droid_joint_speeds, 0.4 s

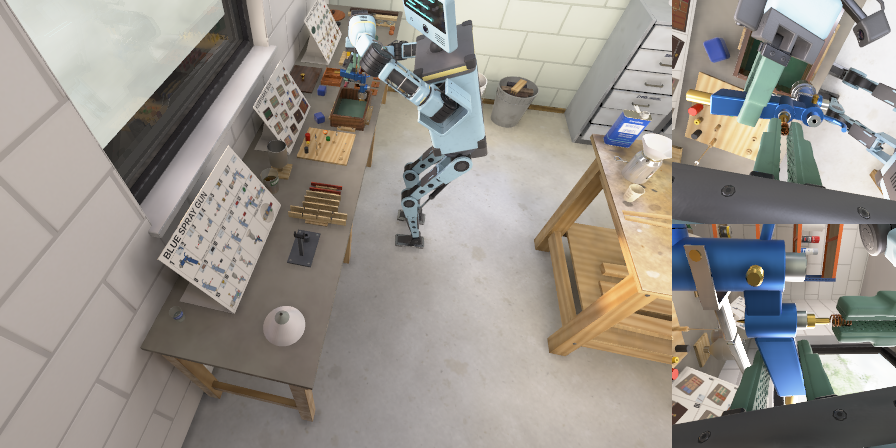R joints 73 44 -52 107 140 -36 6, 491 -47 1098, 8 99 6, -25 -3 97, 28. L joints 143 2 -97 79 120 -91 -7, 450 -55 1149, 0 0 -100, -99 -14 0, 8. Torso joints 438. Base. Camera 255 1608 2079, 10 -60 -79, -98 -18 1

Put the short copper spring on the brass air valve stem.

[0.00, 0.00, 0.00, 0.00, 0.00, 0.00, 0.00, 1.00, -0.04, 0.01, -0.02, 0.05, -0.04, 0.04, 0.03, 0.95, 0.000, 0.000, 0.000, 0.000]
